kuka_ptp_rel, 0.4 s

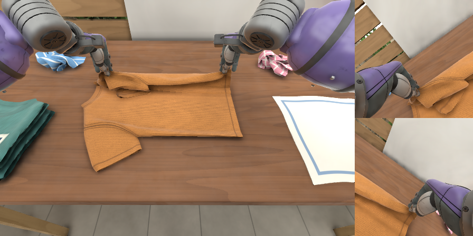R joints 116 43 -74 104 -136 76 -119, 647 -142 72, 17 0 -99, 99 0 17, 0, tips 16 44 124, 23 51 126, 7 52 126, -12 47 122. L joints 112 53 -69 105 48 -71 53, 643 209 72, 17 0 -99, -99 0 -17, 0, tips 17 -39 126, 22 -52 126, 8 -54 127, -12 -47 122. Torso joints 250. Base. Head 0 49. Camera 210 0 348, 66 0 -75, 0 -100 0

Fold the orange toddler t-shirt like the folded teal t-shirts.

R: PTP_REL {A1 -2.28, A2 -1.56, A3 -1.21, A4 -4.16, A5 -2.42, A6 -3.82, A7 -0.44}
L: PTP_REL {A1 -2.37, A2 -2.35, A3 -0.73, A4 -4.74, A5 -2.41, A6 3.59, A7 -0.84}
